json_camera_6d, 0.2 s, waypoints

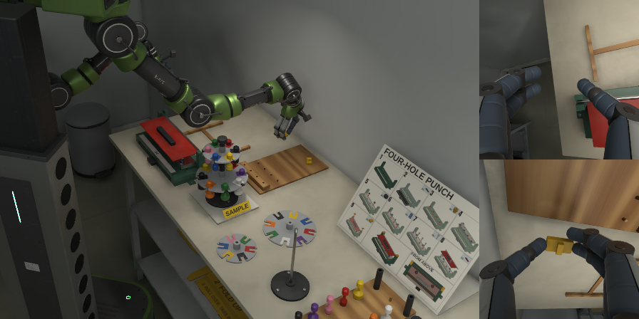R 166 -96 2114, -18 77 61, -64 37 -67, 28, tips 0 -24 145, 12 18 145, -12 23 147. L -256 -294 2127, 35 37 86, 30 83 -48, 45, tips 0 32 146, 12 -30 147, -12 -30 147. Base. Camera 2038, 2 -81 -58
{"right": {"position": [0.166, -0.096, 2.114], "rotation": [0.745, 0.510, -0.430, -0.642, 0.374, -0.669], "gripper": 0.028, "thumb": [0.000, -0.024, 0.145], "index": [0.012, 0.018, 0.145], "middle": [-0.012, 0.023, 0.147]}, "left": {"position": [-0.256, -0.294, 2.127], "rotation": [0.888, -0.422, -0.181, 0.296, 0.828, -0.476], "gripper": 0.045, "thumb": [0.000, 0.032, 0.146], "index": [0.012, -0.030, 0.147], "middle": [-0.012, -0.030, 0.147]}, "base": [0.000, 0.000, 0.000]}

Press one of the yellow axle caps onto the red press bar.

{"right": {"position": [0.108, -0.147, 2.114], "rotation": [0.765, 0.624, -0.156, -0.492, 0.410, -0.768], "gripper": 0.013, "thumb": [0.000, -0.020, 0.144], "index": [0.012, 0.018, 0.145], "middle": [-0.012, 0.015, 0.145]}, "left": {"position": [-0.226, -0.304, 2.137], "rotation": [0.760, -0.271, -0.591, 0.054, 0.932, -0.358], "gripper": 0.046, "thumb": [0.000, 0.032, 0.145], "index": [0.012, -0.031, 0.147], "middle": [-0.012, -0.031, 0.147]}, "base": [0.000, 0.000, 0.000]}
